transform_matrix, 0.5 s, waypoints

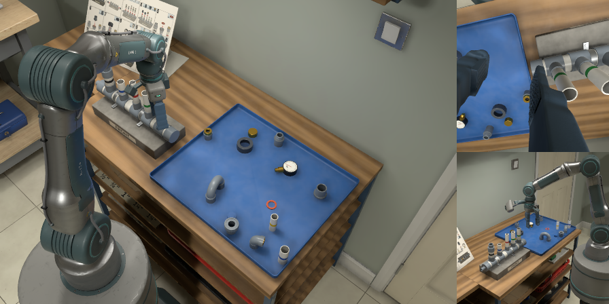R 454 169 221, 0 1 -100, 49 87 0, 54. Base. Camera -138 -607 1209, 48 40 -78, 65 -76 1
matrix: -0.870 0.492 -0.003 0.454 0.492 0.870 0.006 0.169 0.006 0.004 -1.000 0.221; gripper: 0.054
base: 0.000 0.000 0.000

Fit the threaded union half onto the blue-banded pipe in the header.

matrix: -0.997 0.081 -0.003 0.411 0.081 0.997 -0.004 -0.023 0.003 -0.005 -1.000 0.177; gripper: 0.056
